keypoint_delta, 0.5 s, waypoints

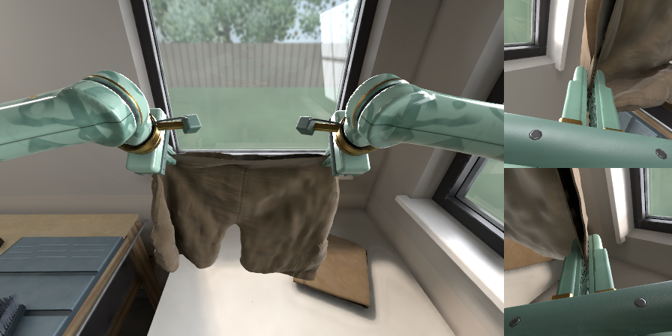R 173 217 412, 1 71 71, 0 -71 71, 4. L -183 211 409, -1 70 72, -1 72 -70, 4. Base. Head 0 30. Camera 792, 0 50 86, 100 0 0

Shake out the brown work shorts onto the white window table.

R500500500501502496501496502 L500500500499496502499502496 B500500500
